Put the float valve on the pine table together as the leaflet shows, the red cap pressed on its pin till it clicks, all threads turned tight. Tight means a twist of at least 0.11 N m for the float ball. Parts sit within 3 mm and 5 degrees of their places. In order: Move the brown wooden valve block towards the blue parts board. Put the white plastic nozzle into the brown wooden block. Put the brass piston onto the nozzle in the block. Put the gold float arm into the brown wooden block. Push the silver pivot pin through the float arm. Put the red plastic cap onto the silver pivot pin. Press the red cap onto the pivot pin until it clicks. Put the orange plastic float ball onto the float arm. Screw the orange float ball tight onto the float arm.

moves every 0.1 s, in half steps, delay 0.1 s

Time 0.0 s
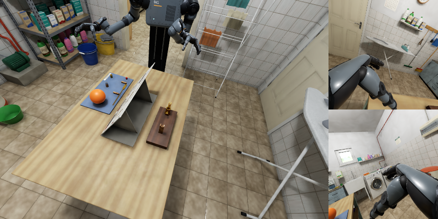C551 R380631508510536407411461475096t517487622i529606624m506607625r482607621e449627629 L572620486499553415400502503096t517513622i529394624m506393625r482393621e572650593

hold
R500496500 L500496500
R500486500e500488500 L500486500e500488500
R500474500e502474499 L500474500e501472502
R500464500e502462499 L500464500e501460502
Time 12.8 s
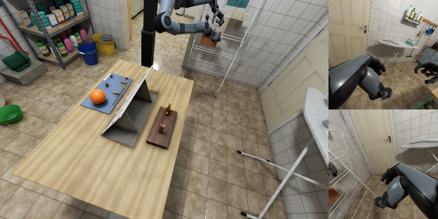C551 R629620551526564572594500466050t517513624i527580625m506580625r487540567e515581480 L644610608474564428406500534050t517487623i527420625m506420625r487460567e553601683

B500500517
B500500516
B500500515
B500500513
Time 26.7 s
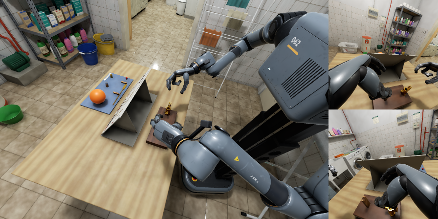C551 R538620382476564427405500531050t517513624i527580625m506580625r487540567e650581457 L524610324524564573595500469050t517487623i527420625m506420625r487460567e617601252

L500500497 B499500489
R500500497 L502500496
hold
hold
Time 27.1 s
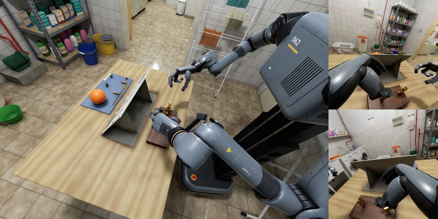C551 R540620385474564428406500534050t517513624i527580625m506580625r487540567e652582456 L524610327526564572594500466050t517487623i527420625m506420625r487460567e616601253

hold
hold
hold
R497512500 L498512504
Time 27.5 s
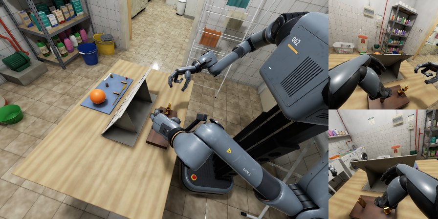C551 R540620385474564428406500534050t517513624i527580625m506580625r487540567e652582456 L524610327526564572594500466050t517487623i527420625m506420625r487460567e616601253

R492526499500498500500 L495526509
R486542499500496500500 L490540516500498500500
R483554501500496500500 L487552521500496500500
R484566500500496500500 L486570524500494500500
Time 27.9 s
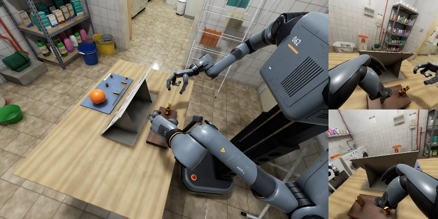C551 R537629384476564427405500531050t517513624i527580625m506580625r487540567e650585454 L522618330525564572595500467050t517487623i527420625m506420625r487460567e616603256

R486570496500496500500 L489582524500494500500
R492566494 L494584521500496500500
R496558493 L497580515
R496546495500500500500 L499568511
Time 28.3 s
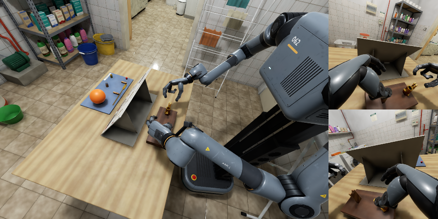C551 R535643383478564427404500529050t517513624i527580625m506580625r487540567e648592448 L520636335523564573595500470050t517487623i527420625m506420625r487460567e616605261

R497536497 L502558509498498501500
R499524498 L501548507
R502512499 L502538506500498500500
R502504499 L501524502
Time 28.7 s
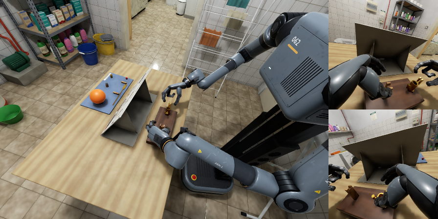C551 R535649383478564427404500529050t517513624i527580625m506580625r487540567e647594446 L520647337522564573596500471050t517487623i527420625m506420625r487460567e616606264

R500502500 L502514499
L500506500
hold
hold
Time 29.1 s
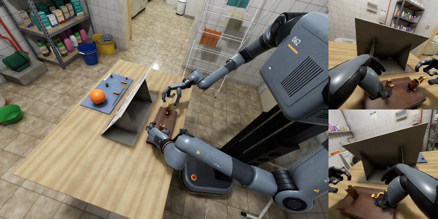C551 R534649383478564427404500529050t517513624i527580625m506580625r487540567e647594445 L521649337522564573596500471050t517487623i527420625m506420625r487460567e616607264

hold
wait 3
R500506500 L503506503
R500514497 L506512508
R501524494500498500500 L507520512498500501500
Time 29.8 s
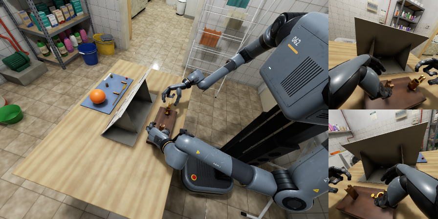C551 R535651382478564427404500529050t517513624i527580625m506580625r487540567e647595445 L521650338522564573596500471050t517487623i527420625m506420625r487460567e617607265

R499530493 L509526514498498501500
R496532493 L510530515498498501500
R498532491 L509532514
R498528491 L506530511
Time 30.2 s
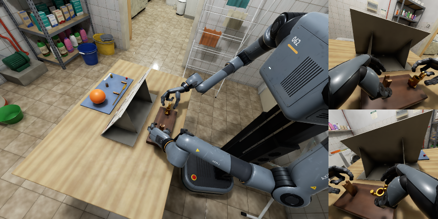C551 R534658381478564426404500528050t517513624i527580625m506580625r487540567e646598441 L523656341521565573596500472050t517487623i527420625m506420625r487460567e618608267

R498524491 L503524510
R499520493 L504520507
R499516496 L501516504
R499510498 L500510503
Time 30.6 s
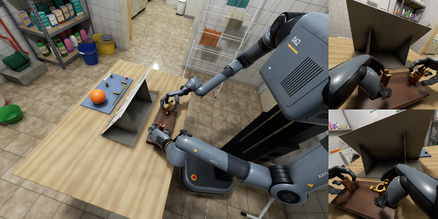C551 R534662379478564426404500528050t517513624i527580625m506580625r487540567e645600438 L524661342521565573596500472050t517487623i527420625m506420625r487460567e617608269

R499506498 L500506503
hold
hold
Rt500503500i500497500m500497500 Lt500497500i500503500m500503500
Rt500506500i500495500m500495500 Lt500495500i500505500m500505500
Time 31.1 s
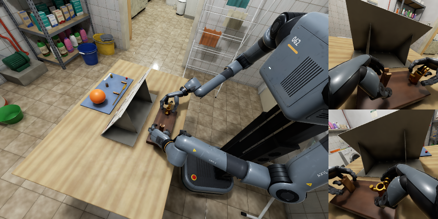C551 R534663379478564427404500528050t517514624i527579625m506580625r487540567e645600437 L524662343521565573596501472050t517486623i527421625m506420625r487460567e617608269

Rm500495500 Lt500495500m500505500
Rt500505500i500495500m500495500 Lt500496500i500505500m500505500
Rt500504500i500495500m500495500 Lt500496500i500505500m500505500
Rt500504500i499495500m500495500 Li500505500m500505500
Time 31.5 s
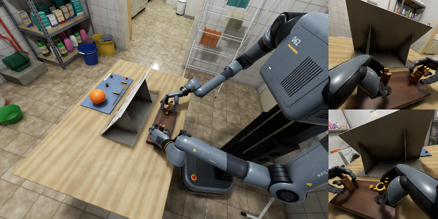C551 R534663379478564427404500528037t517520624i526573625m506573625r487540567e645600437 L524662343521565573596501472038t517481623i526427625m506427625r487460567e617608269

Rt500504500i499495500m500495500 Lt500496500i499505500m500505500
Rt500505500i499494500m500495500 Lt500496500i499505500m500505500
Rt500505500i499494500m500495500 Li499505500m500505500
Rt500501500i499494500m500495500 Lt500496500i499506500m500505500
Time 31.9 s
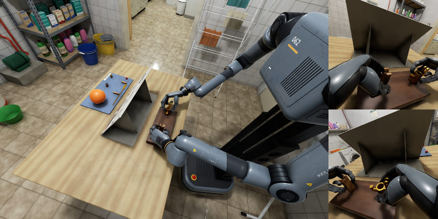C551 R534663379478564427404500528027t517524624i525566625m506567625r487540567e645600437 L524662343521565573596501472027t517477623i525433625m506433625r487460567e617608269

Ri499494500m500495500 Lt500496500i499506500m500505500
Ri500496500m500495500 Lt500496500i499506500m500505500
Rt501514497i500494498m500495498r500500499 Lt500496500i500500499m500500499
Rt502528492i499489496m500491496r500500497 Lt500494499i500505499m500503499r500500499
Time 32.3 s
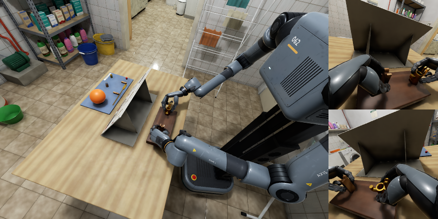C551 R533663379478564427404500529023t517523624i525562625m506563625r487540567e645600437 L523662343521565573596501472021t517474624i525437625m506436625r487460567e617608269

Rt504537486i499485494m500487493 Lt501481495i499511496m500509496r500500497
Rm500486493r500500497 Lt503471489i499518494m500515493
Rt504535486i499482493m500484493r500500497 Lt503469487i498519492m500517492r500500497
R501500502500498500500r500500497 Lt504468487i498520493m500517492r500500497
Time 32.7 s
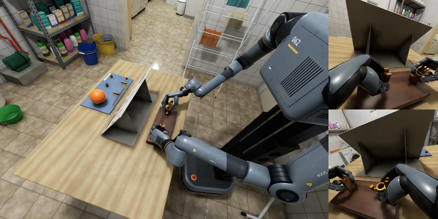C551 R534663379478564427404500529020t517527624i525562625m506564624r487540563e645601437 L524662343521565573596501472018t517471623i525437625m506437624r487460564e617608269

Rr500500497 Lr500500497
Lr500500497
Rr500500497 L502500499r500500497
R501498502
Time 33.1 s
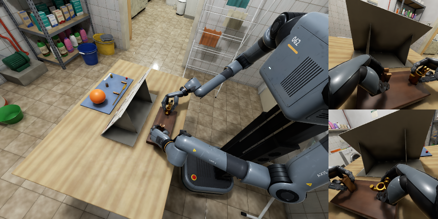C551 R534663379479564426404500528020t517527624i525562625m506564624r487540560e645600437 L524662343521565573596501472018t517471623i525437625m506437624r487460560e617608269

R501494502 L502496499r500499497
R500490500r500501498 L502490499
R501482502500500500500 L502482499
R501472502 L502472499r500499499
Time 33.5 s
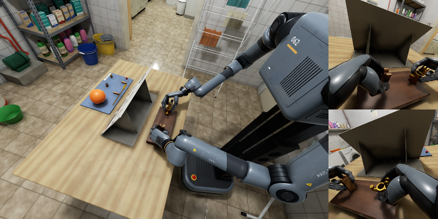C551 R534662379479565427404501528020t517527624i525562625m506564624r487541557e645600438 L524661343522565573596500472018t516472623i525438625m506438624r487459558e618608269

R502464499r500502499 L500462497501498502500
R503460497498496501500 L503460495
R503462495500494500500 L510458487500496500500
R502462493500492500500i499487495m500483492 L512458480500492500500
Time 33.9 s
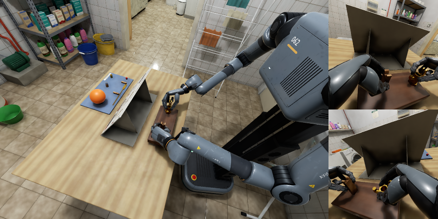C551 R533655378480564426404500526000t519541620i524551621m506560623r486543556e644597442 L525654342520565573596500474017t516472623i525438625m506440624r487458557e621608268

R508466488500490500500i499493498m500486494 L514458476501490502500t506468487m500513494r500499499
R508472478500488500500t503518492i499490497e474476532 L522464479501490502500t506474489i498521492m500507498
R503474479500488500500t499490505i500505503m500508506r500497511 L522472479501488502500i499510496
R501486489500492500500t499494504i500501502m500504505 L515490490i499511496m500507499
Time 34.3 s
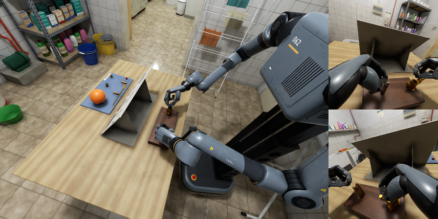C551 R535648374486565425402500518000t517544620i524554623m506551620r487542558e640592448 L528646336513565575598501482000t516457619i524449622m506450620r486457556e630608266

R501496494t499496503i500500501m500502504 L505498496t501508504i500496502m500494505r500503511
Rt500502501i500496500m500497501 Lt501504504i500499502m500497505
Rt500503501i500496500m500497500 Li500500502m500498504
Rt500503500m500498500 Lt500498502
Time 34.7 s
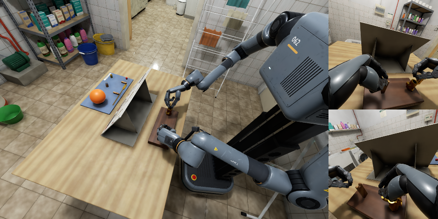C551 R535647373487565425401500517000t517540623i524553625m506552624r487540567e639592449 L529646336512565575599501483000t517461623i524447625m506447625r487460566e631608265

Rt501509497i500496498m500496498r500500499 Lt500496501
R501500507500502500500t501504498i500501499m500501499 L493500501500504500500t500501500i500497500m500497500
R503498516t500489500i501511501m500513500 L482500500500508500500t500513501i501488501m500485501
R504498527500506500500t500474501i502524501m500524501 L474502500500510497500t501521500i502480500m500475500
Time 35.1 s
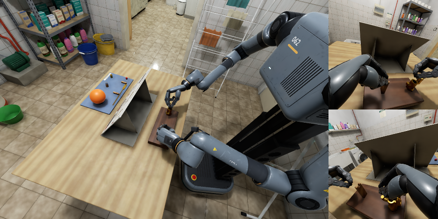C551 R535647375486565425402500518000t517541623i524555624m506554624r487540566e640591450 L527646336515565575598501480002t517462624i524444625m506444625r487460567e628608264

R506498536500510500500t500472501i502521500m500526501r500500501 L476504502500512497500t500524499i502476499m500480499
R506500536500512500500i502517499 L481506502500510500500m500484499
R506506526500510500500 L491508502
R504510515498506501500
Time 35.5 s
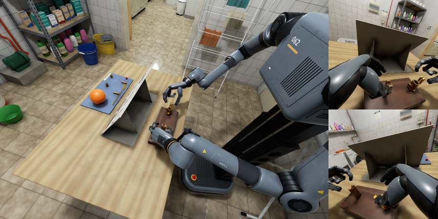C551 R536647382481565426403500525048t517514624i526578624m506579625r487540567e646591449 L523648337520565574596500473047t517485623i526421624m506421625r487460567e621607264

R502508506t500499500 Lm500499500
R500506500
hold
hold
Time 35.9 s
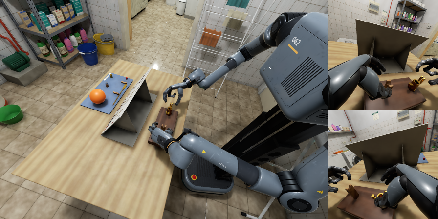C551 R536649383479564426404500526050t517513624i527580624m506580625r487540567e647592448 L523648337520565574596500474050t517486623i527420624m506420625r487460567e621607264

hold
hold
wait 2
R499508498 L503508503
R500516497 L504516507
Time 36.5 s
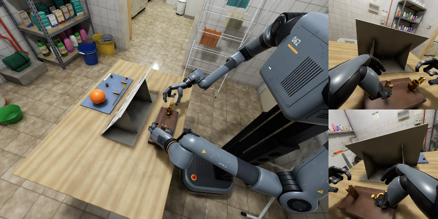C551 R536649383479564426404499526050t517513624i527580624m506580625r487540567e647593447 L524648337520565574596500474050t517486623i527420624m506420625r487460567e621607264

R501526494500502497500 L506526511500502500500
R501534492 L507532515
R500538490 L507536515
R501538492500502500500 L506536513
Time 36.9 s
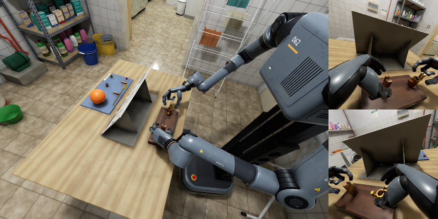C551 R536656381480564426404501527050t517513624i527580624m506580625r487540567e647596443 L525655340521565573596500473050t517486623i527420624m506420625r487460567e620608266

R499532493 L503532510
R499528493 L502528509
R498522491 L502522506
R498518494 L502518506
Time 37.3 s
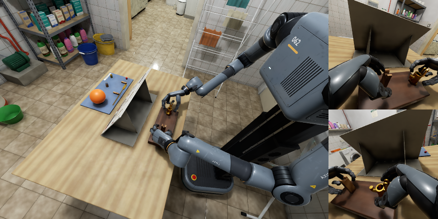C551 R536663379479564426404501528050t517513624i527580624m506580625r487540567e646600438 L526661342521565573596500472050t517486623i527420624m506420625r487460567e619608268

R499510498 L501512504
R500506500 L501508502
hold
hold
